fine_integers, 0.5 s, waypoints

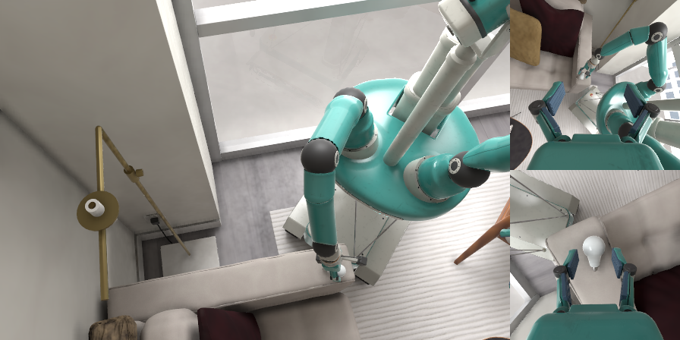R 448 39 694, -8 32 -94, 91 40 6, 57. L 366 289 1208, 36 -72 -60, -67 -64 37, 96. Camera 800 -40 2063, -33 -23 -91, -56 83 -1
44755,3858,69444,-15602,-24209,-3378,5691,36603,28871,120762,22326,-7189,8257,9600

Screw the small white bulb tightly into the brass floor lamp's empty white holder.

44407,5147,66455,-15670,-24131,-3418,5689,36617,28837,120765,22322,-7182,8246,9600
